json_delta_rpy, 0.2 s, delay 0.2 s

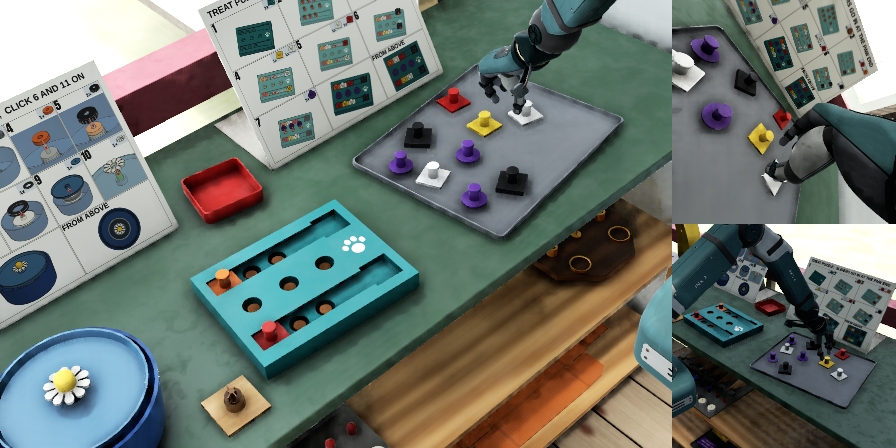R 661 -109 894, 2 -24 -97, 99 13 -1, 19, tips 15 23 124, 15 70 125, 6 44 74. Camera -222 764 1785, 63 -36 -68, -57 -82 -9

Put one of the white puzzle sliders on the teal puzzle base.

{"arm": {"position": {"x": 2.6, "y": -12.3, "z": -7.6}, "rotation": {"roll": 0.2, "pitch": 0.3, "yaw": -1.2}}}
